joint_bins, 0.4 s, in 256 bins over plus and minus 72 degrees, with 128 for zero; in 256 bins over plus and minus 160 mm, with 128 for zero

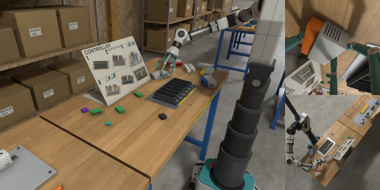R joints 60 55 -86 85 -74 46 34, 558 -141 883, 16 55 -82, -94 33 5, 59, tips 0 -69 204, 16 12 200, -15 13 200. Torso joints 462. Base. Camera -15 967 1398, 48 -74 -48, -83 -55 2

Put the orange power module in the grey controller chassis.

136 133 129 136 124 133 142 64 128 128 128 128 128 128 128 128 128 128 128 128 128
